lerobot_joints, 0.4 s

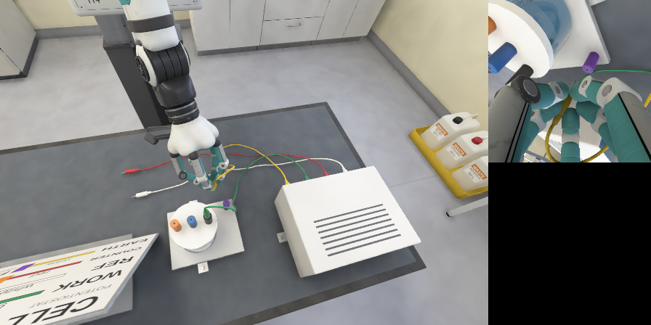R joints -13 38 119 -12 -10 -76, 623 141 984, 52 16 -84, -21 98 5, 14, tips 0 -15 147, 14 -4 147, 8 12 147, -8 13 147, -15 -6 147. Torso joints 835. Base. Camera 853 133 1444, -48 18 -86, 25 97 6
{"j1.pos": -13.1, "j2.pos": 38.4, "j3.pos": 118.9, "j4.pos": -12.1, "j5.pos": -10.4, "j6.pos": -75.9, "grip.pos": 9, "thumb_x.pos": 0.0, "thumb_y.pos": -15.3, "thumb_z.pos": 146.9, "index_x.pos": 13.7, "index_y.pos": -4.3, "index_z.pos": 146.7, "middle_x.pos": 8.5, "middle_y.pos": 11.8, "middle_z.pos": 146.5, "ring_x.pos": -8.4, "ring_y.pos": 13.5, "ring_z.pos": 146.9, "little_x.pos": -14.9, "little_y.pos": -6.3, "little_z.pos": 147.1, "t1.pos": 834.7, "forward.pos": 0.0, "left.pos": 0.0, "turn_left.pos": 0.0}

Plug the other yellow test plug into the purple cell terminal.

{"j1.pos": -16.4, "j2.pos": 46.8, "j3.pos": 117.8, "j4.pos": 1.4, "j5.pos": -26.8, "j6.pos": -73.4, "grip.pos": 7, "thumb_x.pos": 0.0, "thumb_y.pos": -15.1, "thumb_z.pos": 146.8, "index_x.pos": 13.9, "index_y.pos": -4.3, "index_z.pos": 146.9, "middle_x.pos": 8.4, "middle_y.pos": 11.8, "middle_z.pos": 146.6, "ring_x.pos": -12.1, "ring_y.pos": -1.4, "ring_z.pos": 141.8, "little_x.pos": -8.6, "little_y.pos": 7.7, "little_z.pos": 141.9, "t1.pos": 834.7, "forward.pos": 0.0, "left.pos": 0.0, "turn_left.pos": 0.0}
